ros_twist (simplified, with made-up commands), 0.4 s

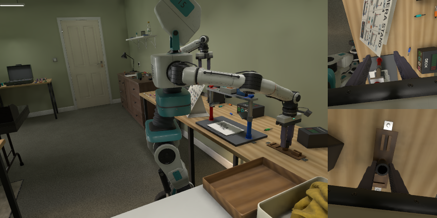R 595 -288 27, 0 0 -100, -96 -29 0, 33. L 369 402 336, 0 0 -100, 96 28 1, 63. Base. Camera -141 -1212 576, 10 95 -29, 99 -12 -7

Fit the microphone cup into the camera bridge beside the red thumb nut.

right_twist: {linear: {x: 0.000, y: 0.000, z: 0.052}, angular: {x: 0.00, y: 0.00, z: 0.00}}
right_gripper: {position: 0.001}
left_twist: {linear: {x: 0.000, y: 0.000, z: 0.000}, angular: {x: 0.00, y: 0.00, z: 0.00}}
left_gripper: {position: 0.063}
cmd_vel: {linear: {x: 0.000, y: 0.000}, angular: {z: 0.000}}
